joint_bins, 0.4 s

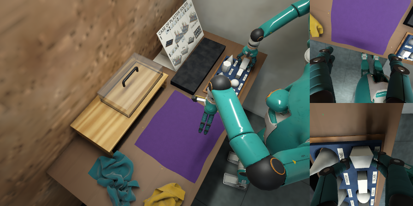R joints 73 107 -94 127 -93 56 47, 284 -424 54, -3 1 -100, -98 19 3, 35, tips 0 -26 145, 12 26 146, -12 26 146. L joints 120 67 -91 105 -64 86 -29, 431 171 297, 0 0 -100, 1 -100 0, 126, tips 0 75 145, 12 -74 147, -12 -74 147. Torso joints 476. Base. Camera 469 633 1121, 21 -47 -86, -93 -36 -4

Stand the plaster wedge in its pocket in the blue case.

128 128 128 128 128 128 128 84 128 113 132 128 140 130 128 140 131 128 128 128 128 128 128 128 255 128 128 128 128 128 128 128 128 128 128 128 128 128
